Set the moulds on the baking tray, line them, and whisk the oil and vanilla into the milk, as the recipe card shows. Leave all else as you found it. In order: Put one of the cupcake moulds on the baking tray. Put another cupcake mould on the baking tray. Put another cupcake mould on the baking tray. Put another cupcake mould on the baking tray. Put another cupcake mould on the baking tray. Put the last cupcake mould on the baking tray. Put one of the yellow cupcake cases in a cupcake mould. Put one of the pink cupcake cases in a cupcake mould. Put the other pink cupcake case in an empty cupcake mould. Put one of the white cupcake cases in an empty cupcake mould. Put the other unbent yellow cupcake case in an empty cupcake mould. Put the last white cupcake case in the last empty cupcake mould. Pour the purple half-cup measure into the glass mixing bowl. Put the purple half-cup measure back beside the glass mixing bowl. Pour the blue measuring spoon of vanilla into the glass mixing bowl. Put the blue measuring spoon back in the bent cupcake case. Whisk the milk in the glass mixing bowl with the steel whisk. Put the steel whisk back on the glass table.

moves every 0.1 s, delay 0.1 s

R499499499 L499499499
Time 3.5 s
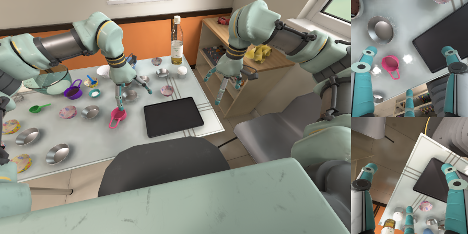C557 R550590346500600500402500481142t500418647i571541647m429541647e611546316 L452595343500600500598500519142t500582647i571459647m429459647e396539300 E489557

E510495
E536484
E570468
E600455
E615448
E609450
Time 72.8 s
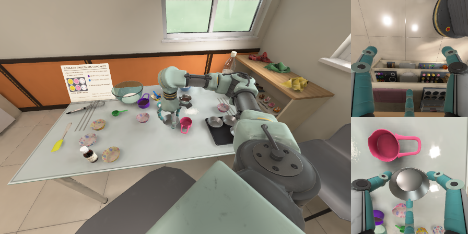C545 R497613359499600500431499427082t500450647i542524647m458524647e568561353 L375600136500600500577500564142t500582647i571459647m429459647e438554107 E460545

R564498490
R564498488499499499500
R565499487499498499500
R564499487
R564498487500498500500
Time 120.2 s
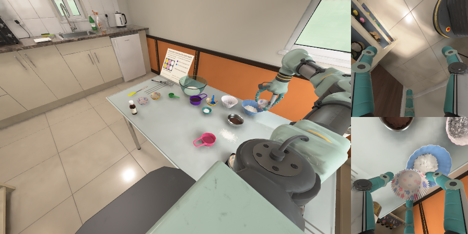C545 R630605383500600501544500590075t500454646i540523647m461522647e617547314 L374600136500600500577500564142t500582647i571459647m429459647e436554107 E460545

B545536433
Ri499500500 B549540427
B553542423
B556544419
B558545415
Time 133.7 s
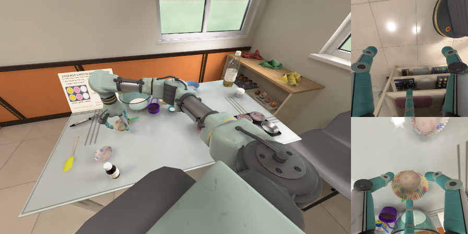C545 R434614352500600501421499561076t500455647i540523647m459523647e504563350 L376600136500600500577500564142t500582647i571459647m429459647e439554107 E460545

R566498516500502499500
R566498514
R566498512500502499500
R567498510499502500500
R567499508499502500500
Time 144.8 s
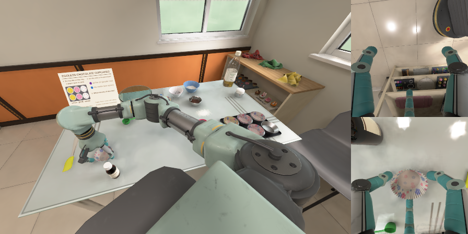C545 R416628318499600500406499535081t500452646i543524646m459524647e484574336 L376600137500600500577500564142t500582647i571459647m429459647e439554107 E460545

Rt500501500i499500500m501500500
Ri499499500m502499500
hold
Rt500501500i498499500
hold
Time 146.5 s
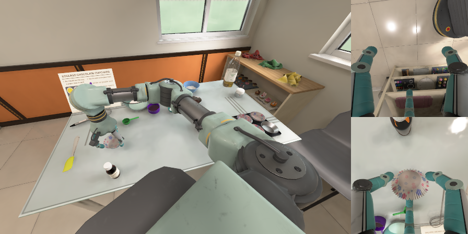C545 R432614328499600499409499542076t500454647i540523647m461523647e497563347 L376601137500600500577500564142t500582647i571459647m429459647e439554107 E460545

R560499531500508499500e559500521
R561499528500508499500e560501517
R561499527500508499500e560500513
R563498525500508499500
R564498524499509500500
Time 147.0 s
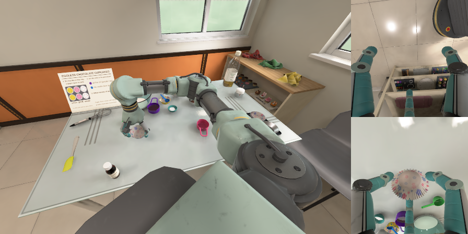C545 R458614341499600500415499553076t500454647i540523647m461523647e524563356 L376600136500600500577500564142t500582647i571459647m429459647e439554107 E460545

R564498522499509500500
R564499521500509500500
R565499519500510499500i499499500
R566499518500510499500e566499488
R566499517499510499500
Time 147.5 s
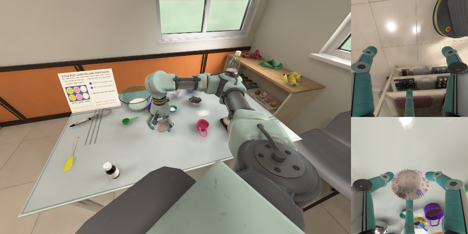C545 R486614351499600500423499564076t500454647i540523647m461523647e554561357 L375600136500600500577500564142t500582647i571459647m429459647e438554107 E460545

R566499516500510500500
R566499515500511500500
R567498514500511500500
R567498513500511499500
R567498512500511499500
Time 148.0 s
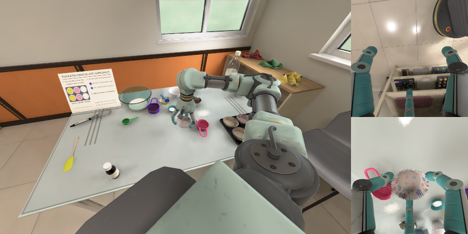C545 R516614358499600500435500576076t500454647i540523647m461523647e583559347 L375601136500600500577500564142t500582647i571459647m429459647e438554107 E460545

R566499511500511499500
R567499511500511500500
R567499510500511500500
R567499510500511500500
R567498508500510500500
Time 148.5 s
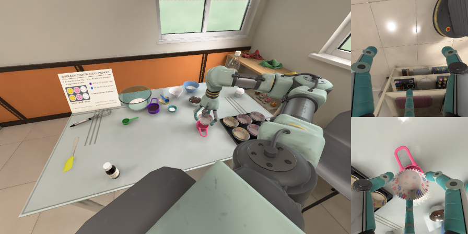C545 R545614363499600500449500586076t500454647i540523647m461523647e605552331 L375601137500600500577500564142t500582647i571459647m429459647e438554107 E460545

R567498507500510499500e530487461
R567498505500510499500
R566499504500509500500
R567499502500509500500
R568499501500509500500
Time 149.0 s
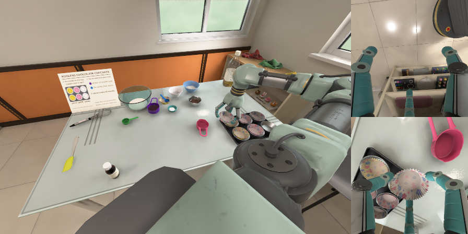C545 R575613366499600500462500593076t500454647i540523647m461523647e617545314 L375600137500600500577500564142t500582647i571459647m429459647e437554107 E460545

R567499499500509499500e514493470
R567499497500508499500m502500500e512497473
R566499495500508500500e511500474
R566498494500508500500i499500500e509499477
R566499491500508500500m501499500e508501478
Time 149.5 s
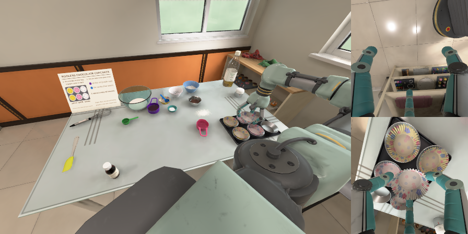C545 R605613366499600499475501597076t500454647i540523647m461523647e624542301 L375600137500600500577500564142t500582647i571459647m429459647e437554107 E460545

R566499490500507499500e506501481
R566499488501507499500e506504484
R562498489500507499500e504506489
R543498492e502503493
R520499496
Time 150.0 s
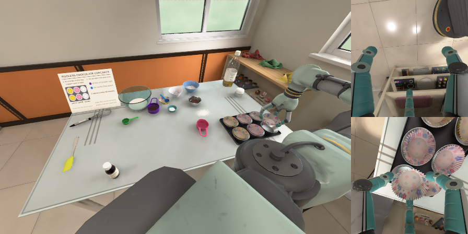C544 R633613361499600500486500599076t500454647i540523647m461523647e627544293 L375600137500600500577500564142t500582647i571459647m429459647e437554107 E460545

R504499499
hold
hold
hold
hold
R499499500
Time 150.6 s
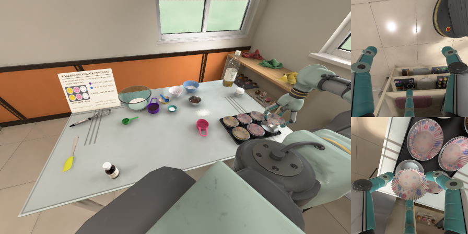C545 R636613361500600499486501599076t500454647i540523647m461523647e627543293 L375600137500600500577500564142t500582647i571459647m429459647e437553107 E460545

R498499501i499499500
hold
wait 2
R499508499501500500500t500502500i497498500m503498500
R498517498t500507499i491495498m508495498
R498523498t500512498i485492497m514491497
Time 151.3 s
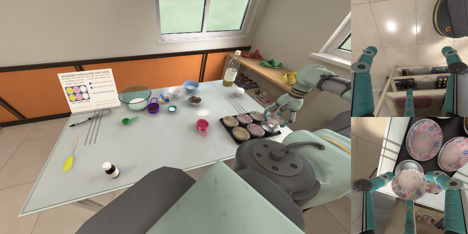C545 R636613361500600500487500599075t500454647i540523647m461523647e627544293 L375600137500600500577500564142t500582647i571459647m429459647e437553107 E460545

R499522499t500514497i483491496m517490495
R499518500t500510498i488493498m513493497
R500514500t500506499i493496499m508495499
R500508500t500501500i498498500m502498500
Rt500499501i500500501m499500501
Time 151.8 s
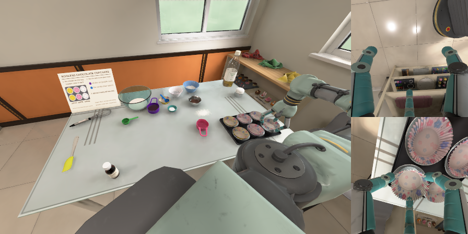C545 R635623361500600500486500599071t500456646i538522646m463522646e627547293 L375600137500600500577500564142t500582647i571459647m429459647e437553107 E460545

Rt500498500i502501500m498501500
Rt500497500i502502500m497501500
Rt500496500i503502500m497502500
Rt500492500i507504500m493504500
Rt500494500
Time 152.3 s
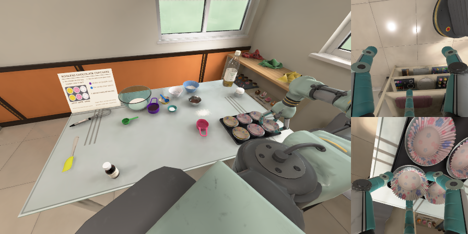C545 R635624361500600500486500599079t500452646i541524647m459523647e627547293 L375600137500600500577500564142t500582647i571459647m429459647e437553107 E460545

Ri504502500
hold
hold
hold
R499482499500499500500t500494500i505503500m494504500e501496495
R499466498500497500500e502492494
